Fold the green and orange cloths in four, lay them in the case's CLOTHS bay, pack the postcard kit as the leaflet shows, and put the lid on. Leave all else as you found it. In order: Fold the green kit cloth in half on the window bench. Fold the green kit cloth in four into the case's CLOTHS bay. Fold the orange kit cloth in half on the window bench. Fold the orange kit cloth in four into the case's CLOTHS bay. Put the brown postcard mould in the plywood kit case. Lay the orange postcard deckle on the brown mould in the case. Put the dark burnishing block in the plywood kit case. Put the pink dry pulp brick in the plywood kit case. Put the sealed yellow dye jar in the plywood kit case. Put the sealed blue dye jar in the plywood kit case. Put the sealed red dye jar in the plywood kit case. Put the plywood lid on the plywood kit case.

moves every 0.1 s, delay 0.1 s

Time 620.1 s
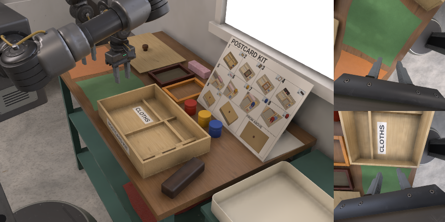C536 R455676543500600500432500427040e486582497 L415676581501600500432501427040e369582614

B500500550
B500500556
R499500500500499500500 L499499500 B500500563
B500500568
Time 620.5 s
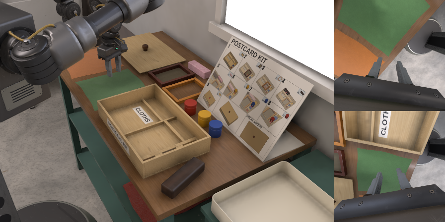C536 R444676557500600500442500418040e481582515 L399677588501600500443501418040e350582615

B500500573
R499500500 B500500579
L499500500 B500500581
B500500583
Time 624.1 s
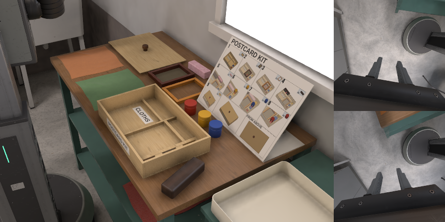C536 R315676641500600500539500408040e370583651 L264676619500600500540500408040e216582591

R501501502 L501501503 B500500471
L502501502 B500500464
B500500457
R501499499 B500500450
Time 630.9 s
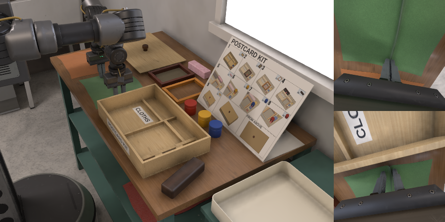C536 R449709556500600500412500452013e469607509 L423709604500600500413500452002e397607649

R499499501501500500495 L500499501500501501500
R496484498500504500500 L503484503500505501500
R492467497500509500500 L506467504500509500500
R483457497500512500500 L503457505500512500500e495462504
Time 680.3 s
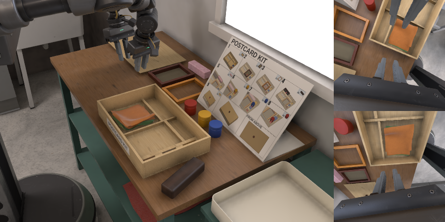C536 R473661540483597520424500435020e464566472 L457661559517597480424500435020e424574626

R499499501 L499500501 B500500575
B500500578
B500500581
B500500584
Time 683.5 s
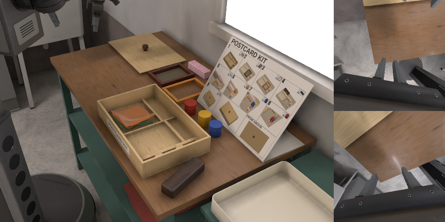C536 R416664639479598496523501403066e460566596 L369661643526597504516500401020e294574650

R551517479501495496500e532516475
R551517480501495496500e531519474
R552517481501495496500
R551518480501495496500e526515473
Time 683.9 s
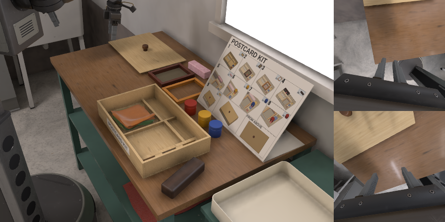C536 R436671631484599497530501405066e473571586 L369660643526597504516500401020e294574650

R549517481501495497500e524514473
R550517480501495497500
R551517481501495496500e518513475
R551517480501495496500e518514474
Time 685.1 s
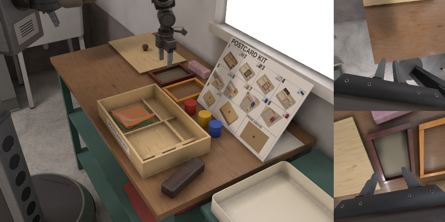C536 R499694607498600499550500414066e492588558 L369661643526597504516500401020e294574650

R507505497
hold
R499499500
hold
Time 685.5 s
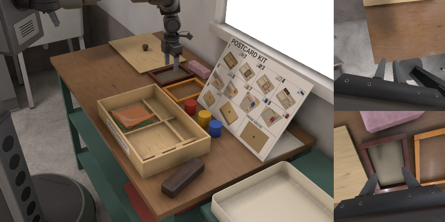C536 R504697605500600500552500414066e492591556 L369661643526597504516500401020e294574650

R500504501
R500512501
R500518501
R500519501
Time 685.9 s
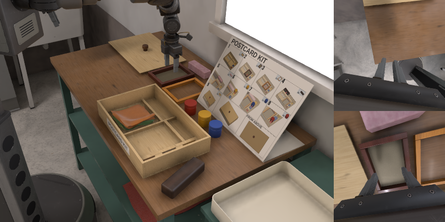C536 R503699605500600500552500414066e492593557 L369661643526597504516500401020e294574650

R500517500
R499513500
R500508500500500500528
R500504500
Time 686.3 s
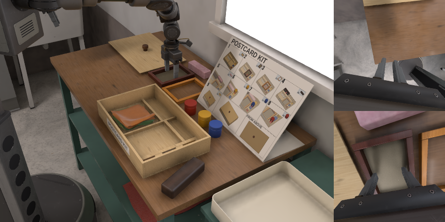C536 R503706606500600500552500414066e490597559 L369661643526597504516500401020e294574650

hold
R499500500
hold
hold
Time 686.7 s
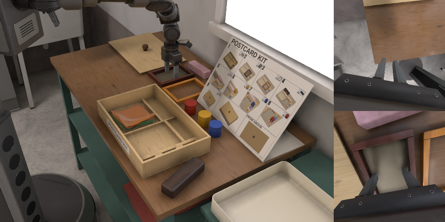C536 R503708606500600500552500414066e490598560 L369661643526597504516500401020e294574650

hold
hold
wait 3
R501499500
hold
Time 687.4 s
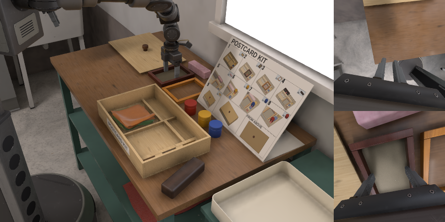C536 R503708606500600500552500414084e490598560 L369661643526597504516500401020e294574650

R500499500
hold
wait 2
R499480499
R499461496
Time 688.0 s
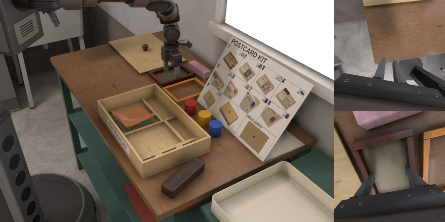C536 R503707605500600500552500415084e490598560 L369661643526597504516500401020e294574650

R498453488
R496458479
R495466466
R493475454e513484449
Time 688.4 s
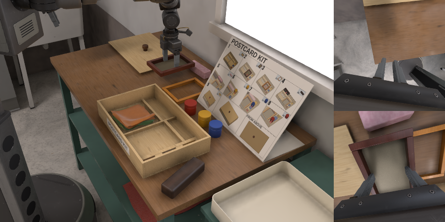C536 R502689600500600500552500415084e495588550 L369661643526597504516500401020e294574650

R492486446e510491444
R491494443e507497443
R490498442
R490499444500501500500
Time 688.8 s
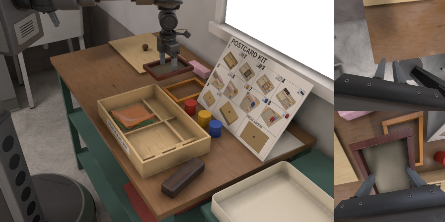C536 R499684578500600500552500414084e499584528 L369661643526597504516500401020e294574650

R491499444
R491499443
R491499443
R490500442
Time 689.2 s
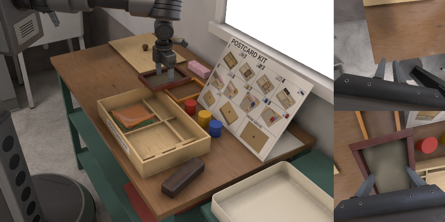C536 R496684554501600501551500414084e498587503 L369661643526597504516500401020e294574650

R491500444
R491499444499501501500
R491499443e474495448
R491499443
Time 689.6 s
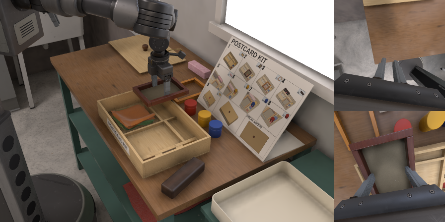C536 R492684531500600500551500414084e490589479 L369661643526597504516500401020e294574650

R491499443
R491499444e462495452
R490500443500501500500e458495453
R490501445e458494459
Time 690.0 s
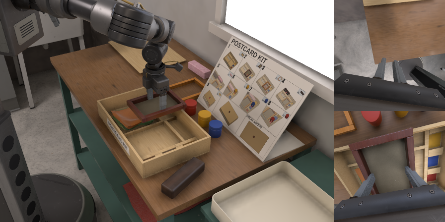C536 R488684507500600500550500414084e476586458 L369661643526597504516500401020e294574650

R492505451e463496467
R493509459e469500475
R496507477
R499502491
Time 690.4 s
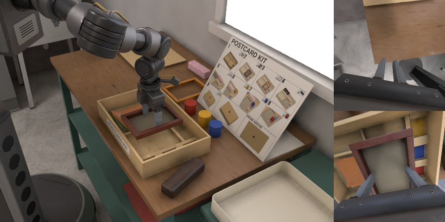C536 R485686488500600500550500413084e460585444 L369660643526597504516500401020e294574650

hold
hold
hold
hold
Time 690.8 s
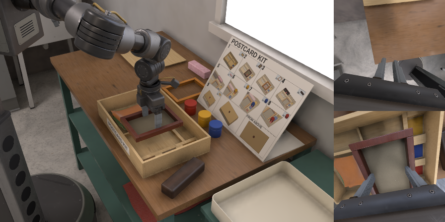C536 R485686488500600500550500413084e459585443 L369661643526597504516500401020e294574650

hold
hold
R499502500
R498515499
R497529498
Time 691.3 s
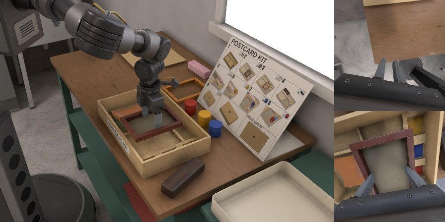C536 R485687488500600500550500413084e459585443 L369661643526597504516500401020e294574650

R496536497e499524500
R497535496500501499500e497527501
R497526497
R498516499
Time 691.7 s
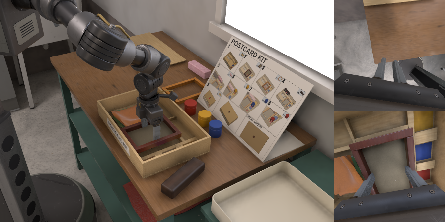C536 R484700487500600500549500413084e459594444 L369661643526597504516500401020e294574650

R499510500
R500509501
R500506500
hold
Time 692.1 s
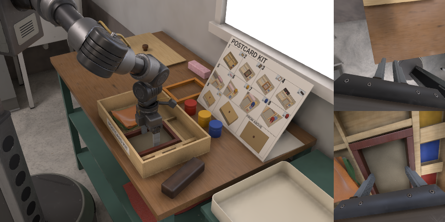C536 R483706486501600500549500413084e459598445 L369661643526597504516500401020e294574650

hold
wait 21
R500501500500500500490
R500501500500500500490
R500501500500500500490
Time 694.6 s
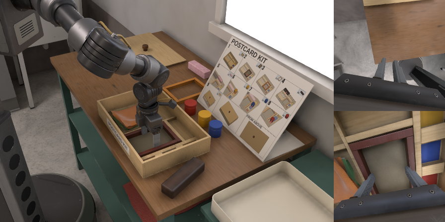C536 R484706486501600500549500413084e459598445 L369661643526597504516500401020e294574650

hold
R500495500
R499479500
R499462500e496475494
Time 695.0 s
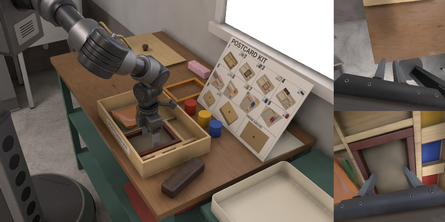C536 R484706486501600500549500413074e459598445 L369661643526597504516500401020e294574650

R500454502e497470495
R503457508e503472500
R510472525e520485514
R518487542e536498529
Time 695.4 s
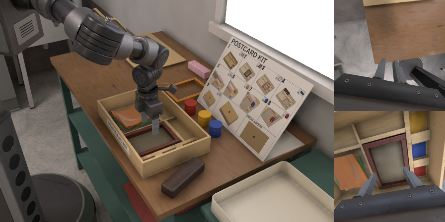C536 R484689488501600500549500413074e459587443 L369661643526597504516500401020e294574650

R523497551e544503538
R524499553499499500492e544505543
R522500552e540505544
R521499552e536505546
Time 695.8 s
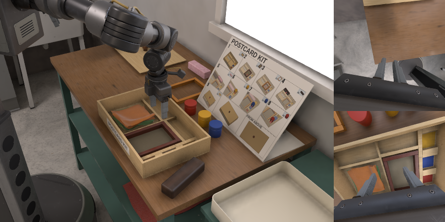C536 R492686506501600500550499413074e474587457 L369661643525597504516500401020e294574650

R521499552e533504548
R521499552
R522500551
R522500551
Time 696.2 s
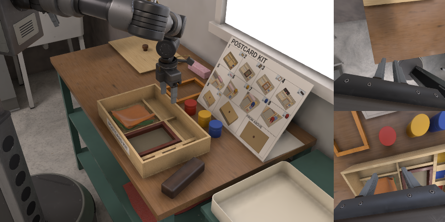C536 R501686528501600499550499413066e488588477 L369661643526597504516500401020e294574650

R522500552
R521500552501499500500
R522500552
R521503550
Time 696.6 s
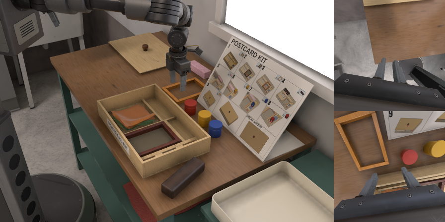C536 R510686549500600500550500414066e497587498 L369661643526597504516500401020e294574650

R519510546
R516518540e504503553
R511526526e501507542
R507528514
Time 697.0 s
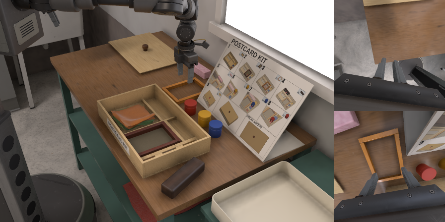C536 R518690568500600500551500414066e499588520 L369661643526597504516500401020e294574650

R502519503
hold
R500500499
hold
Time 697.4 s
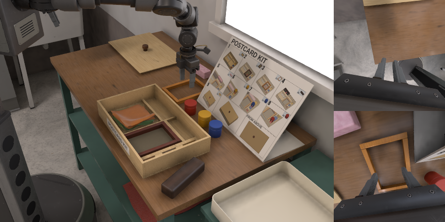C536 R520698572500600500551500414066e499591528 L369661643526597504516500401020e294574650

hold
R500504500
R501511500
R501516500499499501500
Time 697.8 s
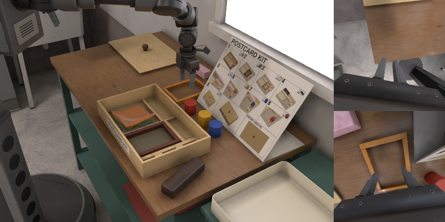C536 R520699572501600500551500414066e499591528 L369661643526597504516500401020e294574650

R501517500
R500515500500500500500
R499511499501501500528
R499507500
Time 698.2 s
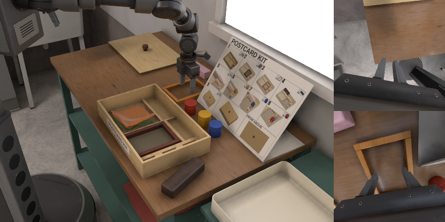C536 R520706572500600499551500414066e498594532 L369661643526597504516500401020e294574650

R500504500500500500500
hold
hold
hold
